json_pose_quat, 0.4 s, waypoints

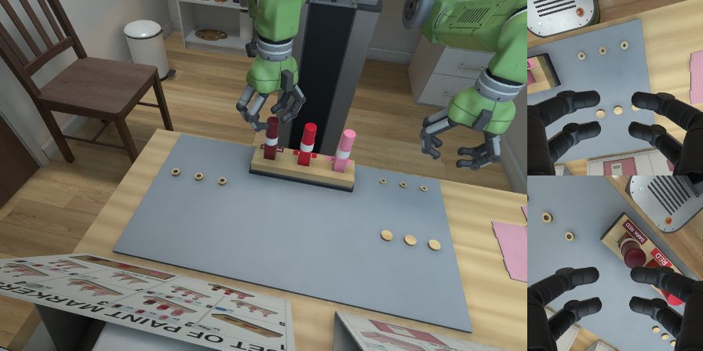R 415 -87 920, 0 1 -100, -70 71 0, 30, tips 19 -23 131, 18 23 131, -18 23 131, -18 -23 131. L 425 271 916, 0 0 -100, 25 97 0, 30, tips 18 23 131, 18 -23 131, -18 -23 131, -18 23 131. Base. Camera 913 -11 1326, -65 -11 -76, -21 98 4
{"right": {"position": [0.415, -0.087, 0.920], "rotation": [0.004, -0.380, 0.925, 0.003], "gripper": 0.030, "thumb": [0.019, -0.023, 0.131], "index": [0.018, 0.023, 0.131], "middle": [-0.018, 0.023, 0.131], "ring": [-0.018, -0.023, 0.131]}, "left": {"position": [0.425, 0.271, 0.916], "rotation": [0.002, -0.125, -0.992, 0.001], "gripper": 0.030, "thumb": [0.018, 0.023, 0.131], "index": [0.018, -0.023, 0.131], "middle": [-0.018, -0.023, 0.131], "ring": [-0.018, 0.023, 0.131]}, "base": [0.000, 0.000, 0.000]}

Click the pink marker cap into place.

{"right": {"position": [0.428, -0.199, 0.923], "rotation": [0.002, -0.386, 0.922, -0.001], "index": [0.018, 0.022, 0.131]}, "left": {"position": [0.424, 0.271, 0.916], "index": [0.018, -0.022, 0.131]}}
